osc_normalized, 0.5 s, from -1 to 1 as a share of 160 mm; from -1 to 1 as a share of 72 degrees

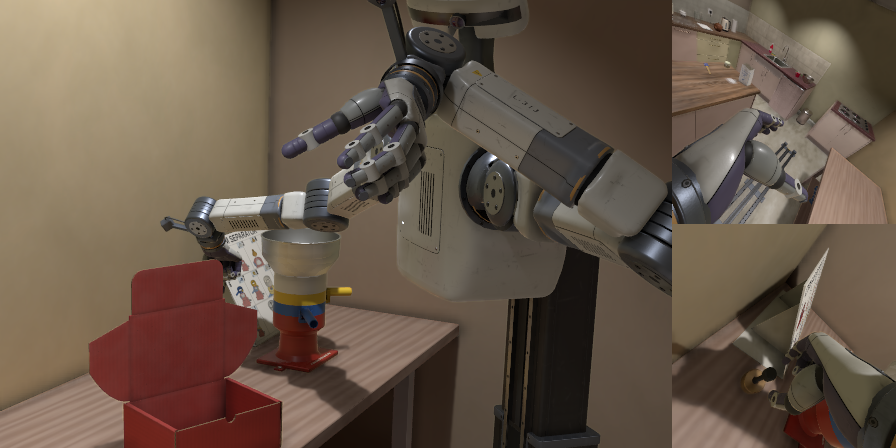R 282 -854 148, 0 1 -100, -58 -81 -1, 30, tips 15 16 124, 15 77 125, 6 44 74, -10 40 66, -21 39 59. L 448 512 626, 87 16 -46, 19 -98 1, 96, tips 15 12 123, 21 -106 124, 4 -106 125, -13 -107 122, -28 -104 102. Base. Camera 706 1358 723, -30 -94 -18, -95 30 3

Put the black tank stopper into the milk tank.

[-0.006, -0.030, -0.013, -0.001, 0.001, -0.009, 0.39, 0.000, 0.000, 0.000, 0.000, 0.000, 0.000, 0.000, 0.000, 0.000, 0.000, 0.000, 0.000, 0.000, 0.000, 0.000, 0.000, 0.000, 0.000, 0.000, 0.000, 0.000, -1.00, 0.000, 0.000, 0.000, 0.000, 0.000, 0.000, 0.000, 0.000, 0.000, 0.000, 0.000, 0.000, 0.000, 0.000, 0.000, 0.000, 0.000, 0.000]
